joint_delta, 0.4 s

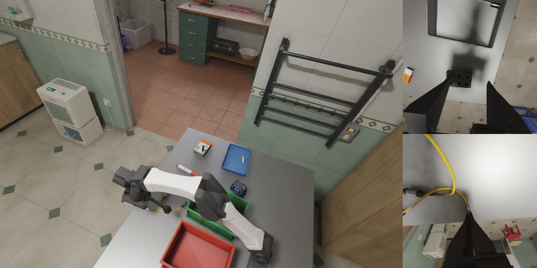R joints 7 50 55 59 90 -5, 556 -242 24, 28 4 -96, -21 98 -2, 2. L joints 0 29 73 82 89 2, 399 294 106, -6 -1 -100, -2 100 -1, 75. Camera 219 35 884, 27 -65 -71, -89 -45 7

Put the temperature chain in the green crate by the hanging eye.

R500471549482500502498
